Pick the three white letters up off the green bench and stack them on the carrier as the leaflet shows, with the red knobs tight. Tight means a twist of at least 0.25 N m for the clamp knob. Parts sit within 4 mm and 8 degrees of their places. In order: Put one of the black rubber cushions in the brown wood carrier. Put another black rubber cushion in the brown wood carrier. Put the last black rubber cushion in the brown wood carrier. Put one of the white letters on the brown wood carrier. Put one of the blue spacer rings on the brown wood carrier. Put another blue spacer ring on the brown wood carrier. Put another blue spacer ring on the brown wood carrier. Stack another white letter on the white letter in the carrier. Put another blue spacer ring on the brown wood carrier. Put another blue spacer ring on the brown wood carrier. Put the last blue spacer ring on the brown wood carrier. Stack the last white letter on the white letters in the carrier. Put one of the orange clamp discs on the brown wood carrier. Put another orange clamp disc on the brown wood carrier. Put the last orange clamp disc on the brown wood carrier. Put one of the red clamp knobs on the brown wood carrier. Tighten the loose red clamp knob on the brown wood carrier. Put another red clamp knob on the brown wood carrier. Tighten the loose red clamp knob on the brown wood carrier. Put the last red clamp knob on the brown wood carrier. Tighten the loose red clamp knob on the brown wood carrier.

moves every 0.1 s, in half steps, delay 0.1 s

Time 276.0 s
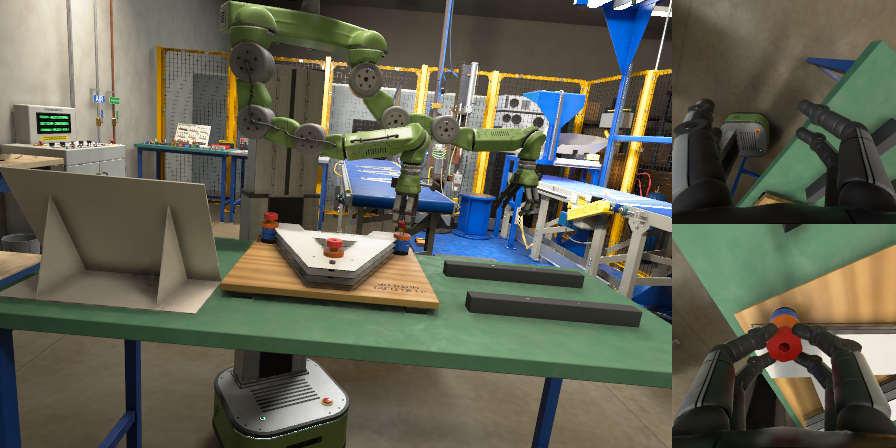C512 R557567583499600500459500409015t519486646i518517646m482518646r482483646e480511591 L668559641500600500548500412091t519523646i518416643m482416642r482523646e590494643

R498500499498602499500i501481492m501481492r501518493
R500500500500606500500i501481492m501481493r501518493
R500500500500606500500i501481492m501481493r501518493
R498500499500598500500i501481492m501481493r501518493
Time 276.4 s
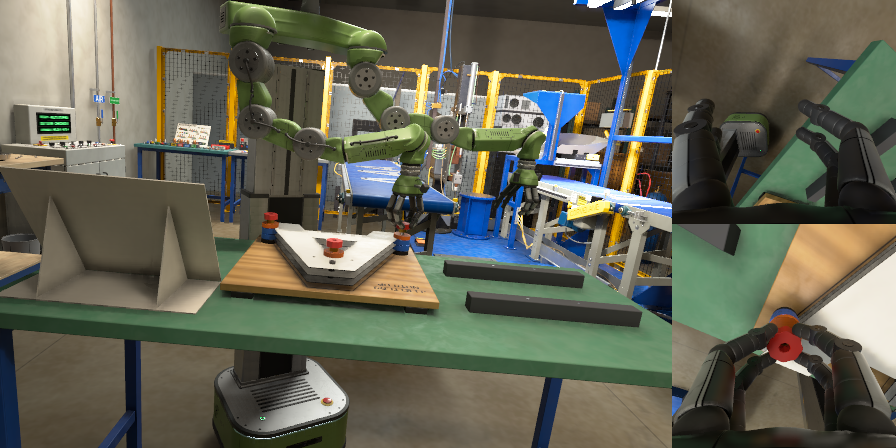C512 R557567583500600500408500462015t519486646i518517646m482518646r482484646e480514591 L668559642500600499548500412091t519523646i518416643m482416642r482523646e590494643

R498500499500562500500i501481492m501480492r501518493
R499500502500522500500i501481492m501480492r501518493
Ri501481492m501480492r501518493
Ri501481492m501480492r501518493
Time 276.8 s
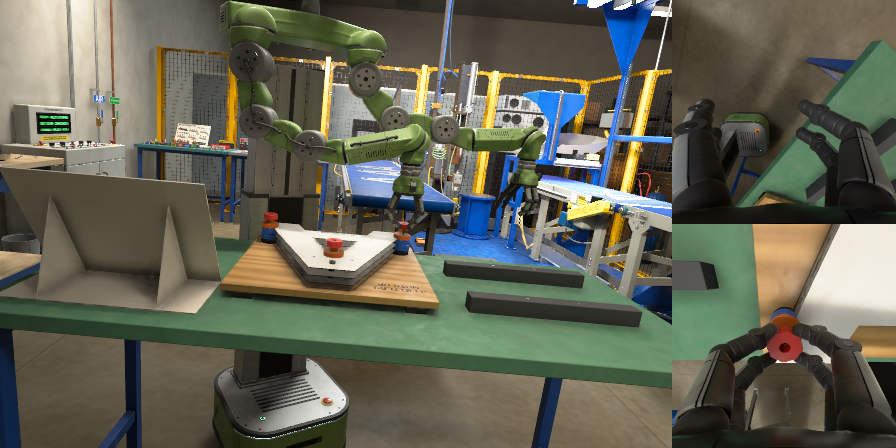C512 R557567583500600500400500499015t519486646i518517646m482518646r482484646e481515591 L668559641500600500548500412091t519523646i518416643m482416642r482523646e590494643

R497498500500500500500i501481492m501480492r501518493
Ri502481492m502480492r502518493
Ri502481492m502480492r502518493
Ri502481492m502480492r502518493
Ri502481492m502480492r502518493
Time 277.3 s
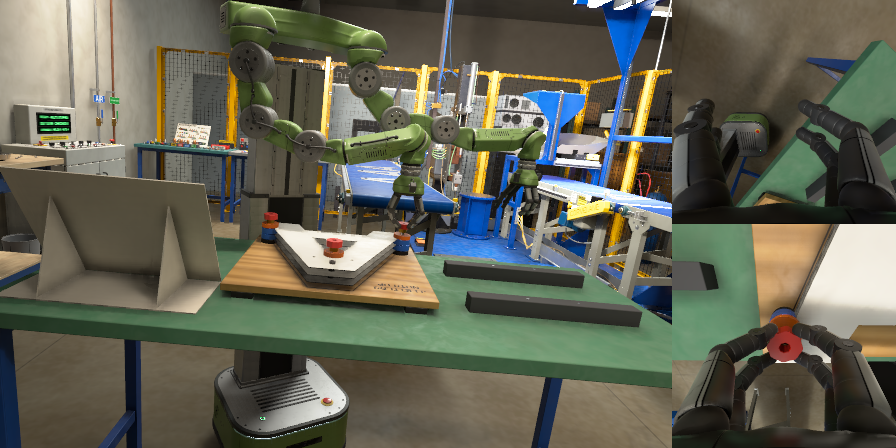C512 R557567583499600500400499499015t519486646i518517646m482518646r482484646e480515591 L668559642500600500548500412091t519523646i518416643m482416642r482523646e590494643

Rt498512495i502481492m502480492r502518493
Ri502481492m502480492r502518493
Ri502481492m502480492r502518493
Rt499511495i502482493m502481493r502517493
Rt500505498i501491497m501491497r501508497
Rt500499500i500500501m500500501r500500501
Ri500501500m500501500r500499500
Rt500499500i500501500m500501500r500499500
Rt500498500i500502499m500502499r500498499
Rt500497500i500503500m500503500r500497500
Rt499488500i500510500m500510500r500490500
Rt499486500i500513500m500513500r500489501
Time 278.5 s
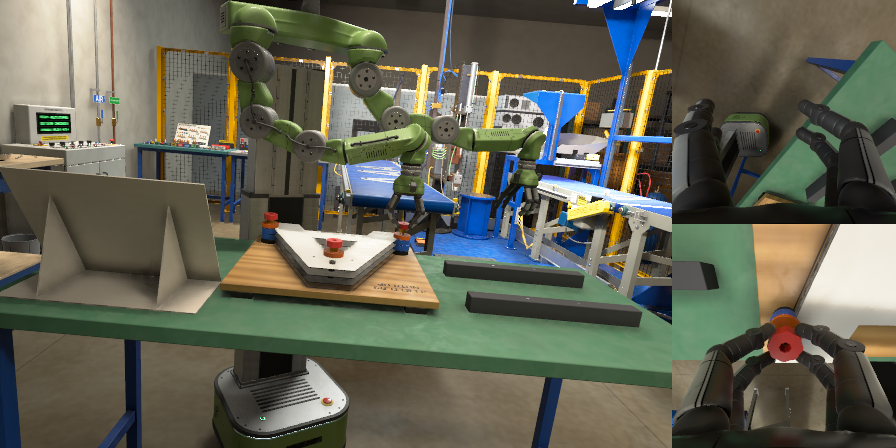C512 R557567583499600500400499499022t519483646i518521646m482522646r482481646e481515591 L668559642500600499548500412091t519523646i518416643m482416642r482523646e590494643

Rt499490500i500508500m500510500r500492500
Ri500502500m500502500r500496500
Ri500499500m500498500
hold
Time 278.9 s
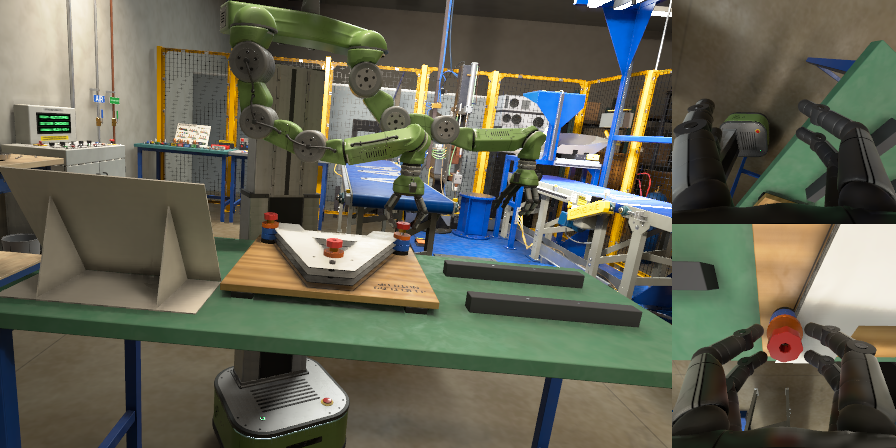C512 R557567583499600500400499499044t518470646i518530647m482532647r482471646e480515591 L668559641500600500548500412091t519523646i518416643m482416642r482523646e590494643

R507498501
R524498502
R526498528
R512498571
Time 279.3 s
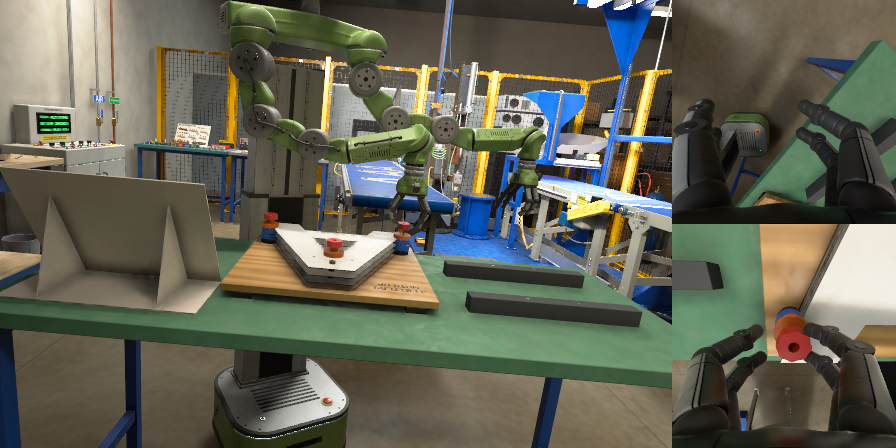C512 R560567583499600500400499499046t518470646i518533647m482532647r482470646e483514591 L668559641500600500548500412091t519523646i518416643m482416642r482523646e590494643

R480498579i500492499
R444498545500500497500i500485499
R439500487i500492499
R465500429i500499500
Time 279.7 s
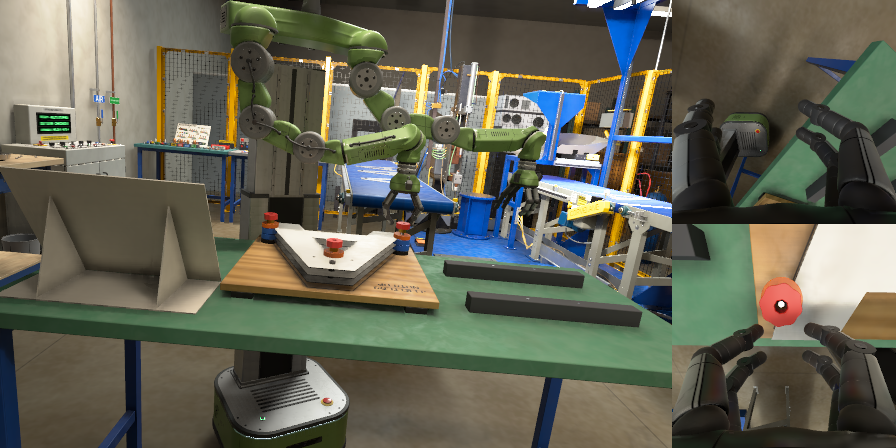C512 R554567594500600500400500498043t518470646i518529647m482530647r482470646e479517595 L668560642500600499548500412091t519523646i518416643m482416642r482523646e590494643

R488500396
R492504381t502510499
R517502411t501510499
R548502459t500502499i500493499m500492499r500514498
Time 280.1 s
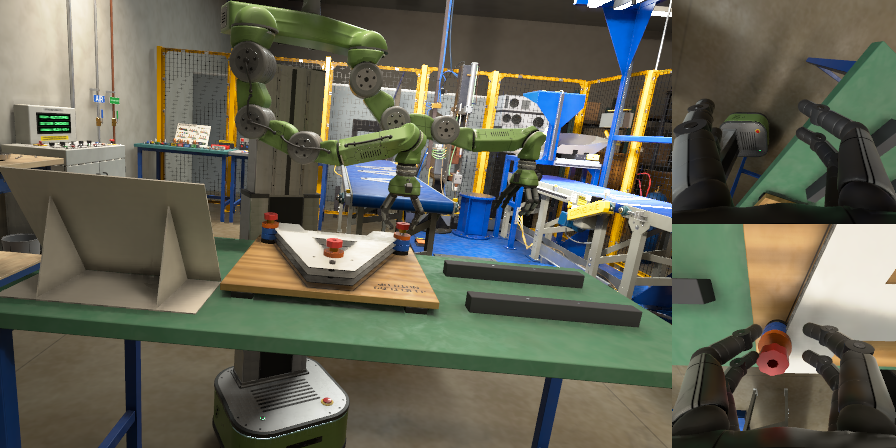C512 R554568572500600501400500498042t519471647i518529647m482530647r482466647e479516587 L668559641500600500548500412091t519523646i518416643m482416642r482523646e590494643

R553496520t500499500i500501500m500499500r500504500
R529496576m500501500
R506498607
R499500622i500502500m500489499
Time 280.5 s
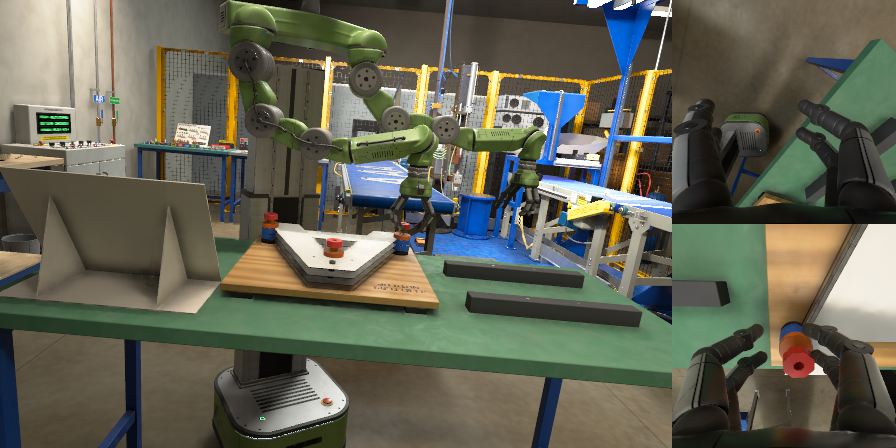C512 R561568579499600500400499498043t518470646i518529646m482542648r482471647e485513588 L668559640500600500548500412091t519523646i518416643m482416642r482523646e590494643

R477498589m500488499
R445498543i500487499m500496500
R441502481m500499500
R465500426i500498500m500501500
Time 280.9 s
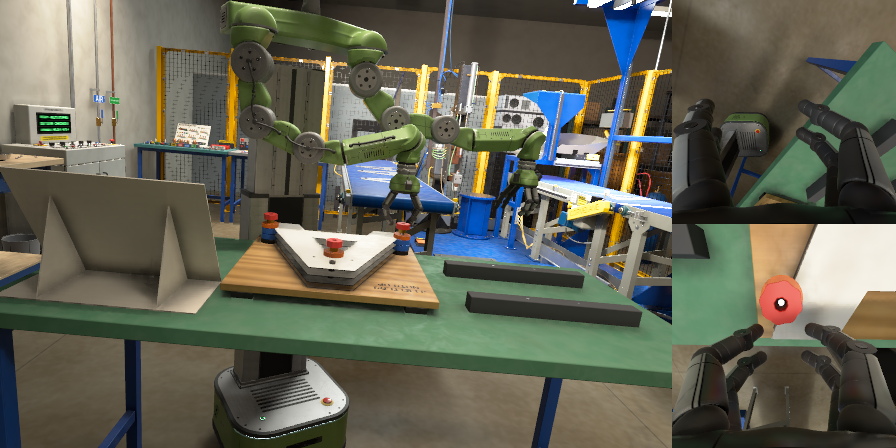C512 R553568593500600499400500498044t519470647i518530647m482529647r482471647e476518595 L668560642500600499548500412091t519523646i518416643m482416642r482523646e590494643

R487500398
R493502384t501510499
R516500413t500508499
R548502459t500502500r500511499
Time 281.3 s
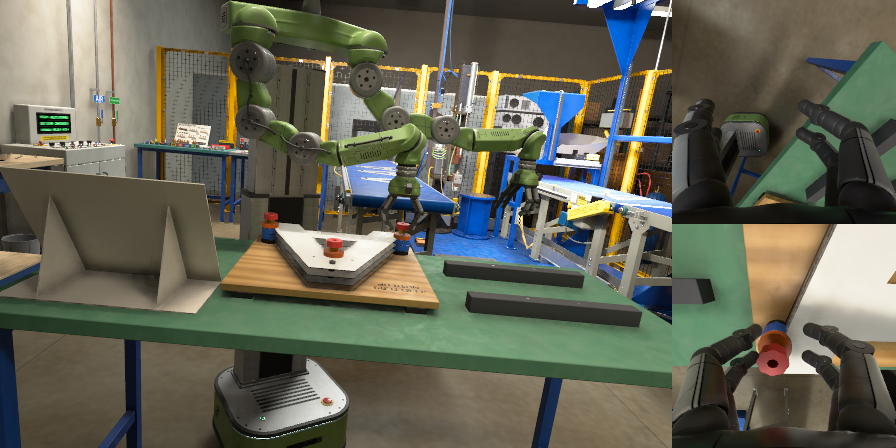C512 R553568574500600501400500498043t518470647i518529647m482530647r482463648e477517589 L668559642500600500548500412091t519523646i518416643m482416642r482523646e590494643

R555498521r500505499
R528498574t500499500r500501500
R506498605
R500498618m500487499
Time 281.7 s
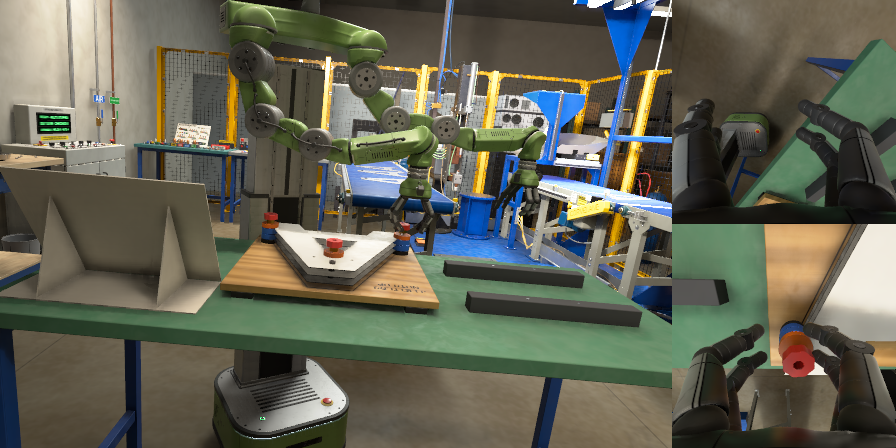C512 R561568580499600500400499498043t518471647i518529647m482542647r482471647e485514588 L668559641500600500548500412091t519523646i518416643m482416642r482523646e590494643

R477498589m500487499
R444498545i500487499m500496500
R440502483m500499500
R465502426i500498500m500502500
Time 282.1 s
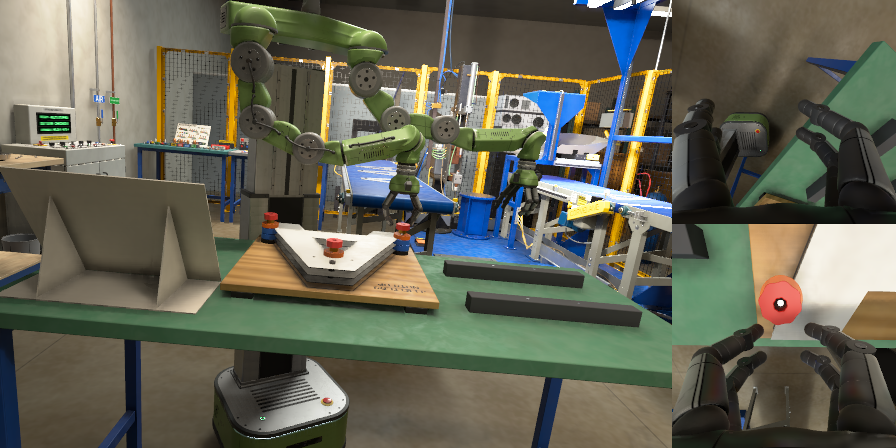C512 R554568594500600499400500498044t518470647i518530647m482528647r482470647e479517596 L668560642500600499548500412091t519523646i518416643m482416642r482523646e590494643

R488500396
R494502383t501510499i500501500
R516500413t501509499
R548502459t500502500r500511499
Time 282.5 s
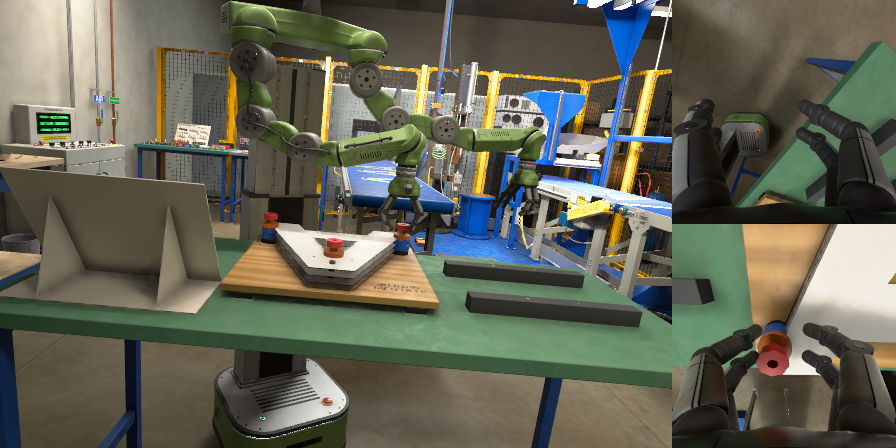C512 R553568574500600501400500498043t518470647i518529647m482530647r482463648e477517589 L668559642500600500548500412091t519523646i518416643m482416642r482523646e590494643

R555498521r500505499
R530498575t500499500r500501499
R506498605t500499500
R500498618m500487499r500499500
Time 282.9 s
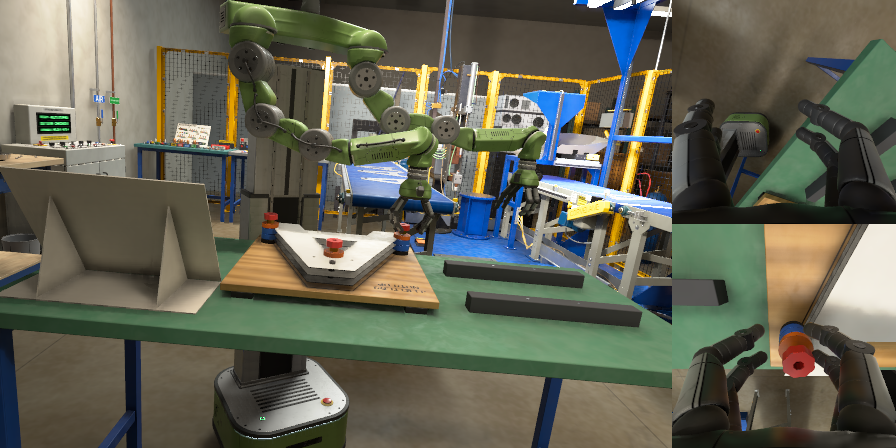C512 R561569580499600500400499498043t518471647i518530647m482542647r482471646e485514588 L668559641500600500548500412091t519523646i518416643m482416642r482523646e590494643

R477498589m500488499
R445498543i500486499m500496500
R441502481i500493499m500499500
R465500426i500498500m500501500
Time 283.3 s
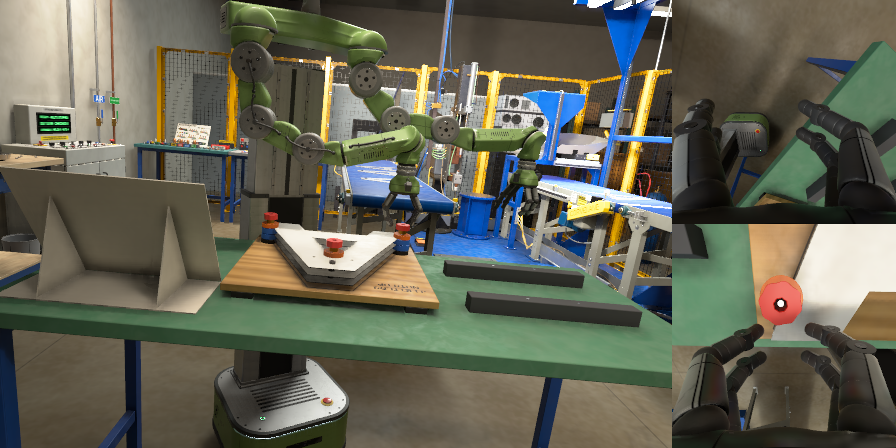C512 R553569593500600499400500498043t518470647i518529647m482528647r482470646e476519595 L668560642500600499548500412091t519523646i518416643m482416642r482523646e590494643

R487500398
R493502384t501510499i500501500m500501500
R516502413t501508499r500503500
R551502459t500502500r500512499
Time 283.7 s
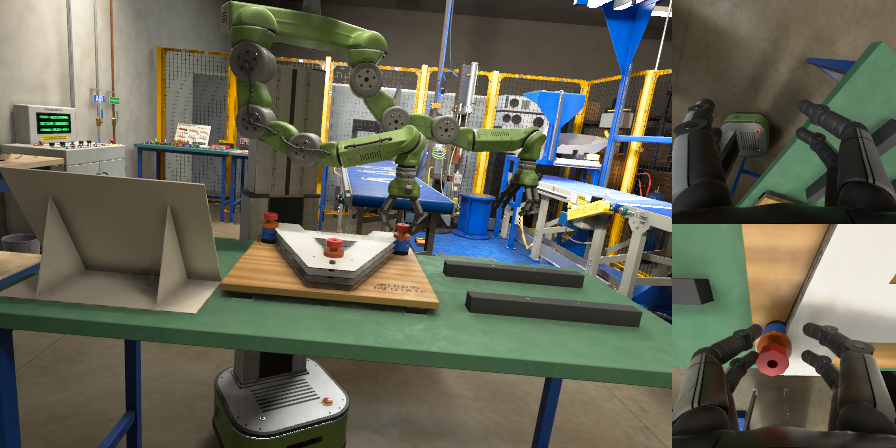C512 R553569574500600501400500498043t518470647i518529647m482529647r482463647e476518589 L668559642500600500548500412091t519523646i518416643m482416642r482523646e590494643

R555496521r500505500
R530496575t500499500r500501500
R505500606
R499498620m500487499
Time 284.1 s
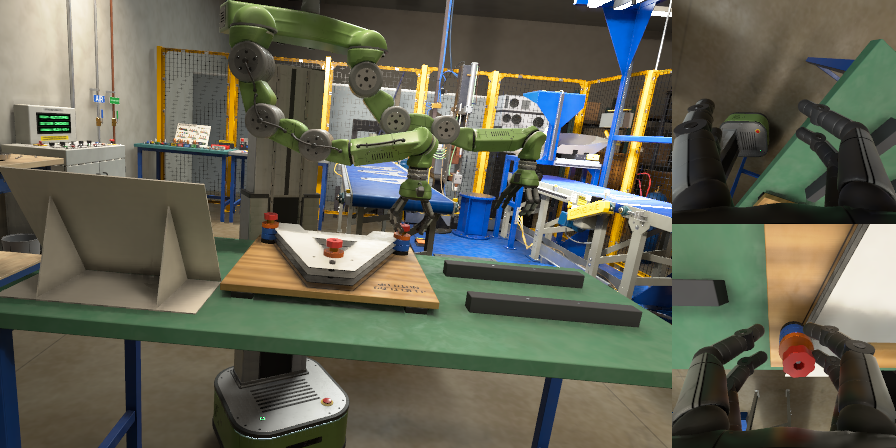C512 R561569580499600500400499498043t518471647i518530646m482542647r482471647e485514588 L668559641500600500548500412091t519523646i518416643m482416642r482523646e590494643

R477498589m500488499
R445498543i500487499m500497500
R441500481
R466500427i500498500
